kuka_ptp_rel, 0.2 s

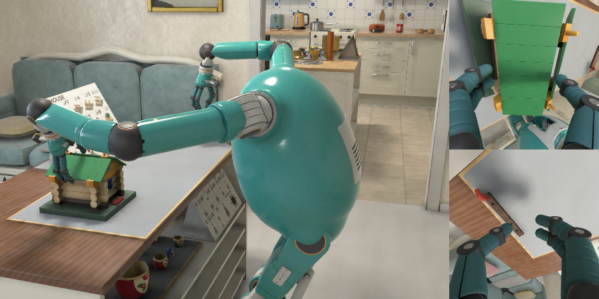R joints 59 106 -38 101 100 -82 -46, 448 -493 181, 13 -4 -99, 44 90 2, 34, tips 0 -26 145, 12 25 147, -12 25 147. L joints 79 70 -46 72 -65 85 -70, 574 276 163, 2 -57 -82, 0 -82 57, 93, tips 0 56 146, 12 -54 147, -12 -54 147. Torso joints 436. Base. Camera -301 1532 669, 29 -91 -30, -95 -30 -1

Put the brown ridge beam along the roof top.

R: PTP_REL {A1 -0.87, A2 -4.53, A3 -1.32, A4 -7.07, A5 -1.81, A6 -0.79, A7 -12.36}
R: GRIP(34.2)
L: PTP_REL {A1 1.13, A2 3.05, A3 0.69, A4 2.50, A5 0.00, A6 1.60, A7 1.56}
L: GRIP(93.9)
